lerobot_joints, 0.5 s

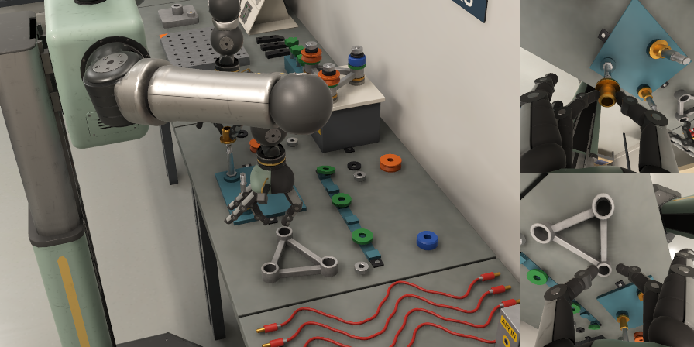R joints 101 45 -121 136 -67 -11 22, 349 -201 94, 0 1 -100, -90 43 0, 26, tips 0 -23 145, 23 98 133, 0 21 147, -23 101 130. L joints 103 32 -108 138 -70 4 -45, 317 105 154, -10 -6 -99, 51 -86 0, 20, tips 0 20 145, 23 -77 145, 0 -18 147, -23 -77 145. Torso joints 803. Base. Camera 45 -1434 1067, 18 81 -56, 96 -26 -6
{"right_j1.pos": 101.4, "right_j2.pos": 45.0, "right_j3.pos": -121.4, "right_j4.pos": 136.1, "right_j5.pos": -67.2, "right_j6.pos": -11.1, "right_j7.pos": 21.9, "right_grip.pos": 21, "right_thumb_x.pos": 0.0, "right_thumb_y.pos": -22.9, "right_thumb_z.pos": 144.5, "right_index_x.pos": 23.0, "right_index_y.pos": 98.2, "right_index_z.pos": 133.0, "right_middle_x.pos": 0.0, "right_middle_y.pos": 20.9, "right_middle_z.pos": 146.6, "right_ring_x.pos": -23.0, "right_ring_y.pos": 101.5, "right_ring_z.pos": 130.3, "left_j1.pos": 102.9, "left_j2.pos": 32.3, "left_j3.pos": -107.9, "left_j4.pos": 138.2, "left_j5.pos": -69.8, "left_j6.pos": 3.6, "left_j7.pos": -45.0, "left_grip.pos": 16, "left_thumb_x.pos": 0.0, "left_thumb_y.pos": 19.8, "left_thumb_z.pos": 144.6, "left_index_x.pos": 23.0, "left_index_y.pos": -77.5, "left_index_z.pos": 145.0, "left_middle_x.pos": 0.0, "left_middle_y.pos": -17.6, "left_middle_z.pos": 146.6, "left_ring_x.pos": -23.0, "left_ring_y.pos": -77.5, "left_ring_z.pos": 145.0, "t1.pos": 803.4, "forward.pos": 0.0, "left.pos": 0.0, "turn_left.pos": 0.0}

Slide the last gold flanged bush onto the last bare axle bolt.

{"right_j1.pos": 97.4, "right_j2.pos": 49.6, "right_j3.pos": -126.0, "right_j4.pos": 134.1, "right_j5.pos": -63.6, "right_j6.pos": -17.3, "right_j7.pos": 18.8, "right_grip.pos": 21, "right_thumb_x.pos": 0.0, "right_thumb_y.pos": -22.8, "right_thumb_z.pos": 144.6, "right_index_x.pos": 23.0, "right_index_y.pos": 103.0, "right_index_z.pos": 128.4, "right_middle_x.pos": 0.0, "right_middle_y.pos": 20.8, "right_middle_z.pos": 146.7, "right_ring_x.pos": -23.0, "right_ring_y.pos": 103.1, "right_ring_z.pos": 128.0, "left_j1.pos": 102.9, "left_j2.pos": 32.2, "left_j3.pos": -107.9, "left_j4.pos": 138.1, "left_j5.pos": -69.9, "left_j6.pos": 3.6, "left_j7.pos": -45.0, "left_grip.pos": 4, "left_thumb_x.pos": 0.0, "left_thumb_y.pos": 8.1, "left_thumb_z.pos": 140.6, "left_index_x.pos": 23.0, "left_index_y.pos": -77.6, "left_index_z.pos": 144.9, "left_middle_x.pos": 0.0, "left_middle_y.pos": 0.2, "left_middle_z.pos": 139.7, "left_ring_x.pos": -23.0, "left_ring_y.pos": -77.6, "left_ring_z.pos": 144.9, "t1.pos": 804.1, "forward.pos": 0.0, "left.pos": -0.2, "turn_left.pos": 0.0}
